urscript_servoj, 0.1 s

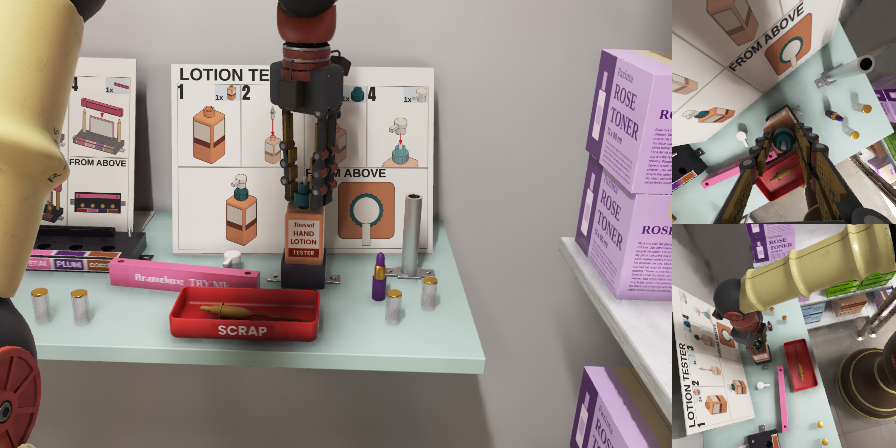R joints 6 34 20 64 0 61 -161, 750 -73 144, 1 0 -100, -42 -91 0, 38. Torso joints 267. Camera -195 -224 487, 92 10 -38, 12 -99 2
servoj([0.1018, 0.5881, 0.3558, 1.1116, -0.0027, 1.0733, -2.8097])
rq_move(182)
set_torso([0.267])

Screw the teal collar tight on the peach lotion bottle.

servoj([0.1018, 0.5881, 0.3558, 1.1117, -0.0026, 1.0731, -2.8082])
rq_move(254)
